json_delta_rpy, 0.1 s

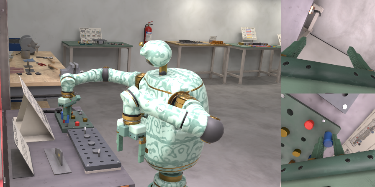R 481 -392 82, 0 -1 -100, 72 70 0, 23. L 390 399 196, -1 0 -100, -34 94 1, 110. Base. Camera 819 1518 728, -37 -90 -25, -93 36 6

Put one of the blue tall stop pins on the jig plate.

{"right": {"position": {"x": -1.2, "y": 21.2, "z": 5.7}, "grip": 0.00}}
